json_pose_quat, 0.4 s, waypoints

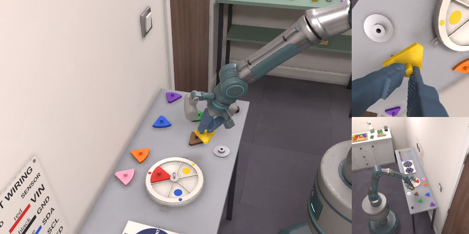R 564 -51 99, 36 -15 -92, 88 40 27, 10. Camera 466 822 910, 16 -74 -65, -98 -18 -4
{"arm": {"position": [0.564, -0.051, 0.099], "rotation": [0.195, 0.547, 0.813, 0.036], "gripper": 0.010}}

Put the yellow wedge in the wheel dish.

{"arm": {"position": [0.587, 0.011, 0.098], "rotation": [0.205, 0.702, 0.682, -0.014], "gripper": 0.000}}
